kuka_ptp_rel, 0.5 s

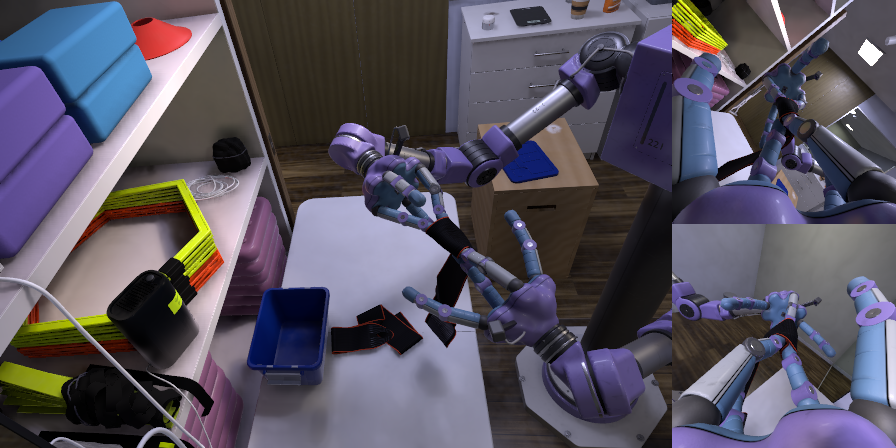R joints 52 16 73 141 -122 103, 684 -133 549, 0 99 -13, 90 -6 -44, 0, tips 0 -11 182, 116 0 177, 0 7 182, -116 0 177. L joints 44 -6 74 124 -101 157, 689 -59 533, 0 -98 18, 15 17 97, 0, tips 0 9 183, 115 0 177, 0 -8 183, -116 0 177. Camera 1078 303 1140, -30 -66 -69, -83 54 -15

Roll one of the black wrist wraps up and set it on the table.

R: PTP_REL {A1 0.33, A2 -0.06, A3 -0.41, A4 0.23, A5 -0.40, A6 9.59}
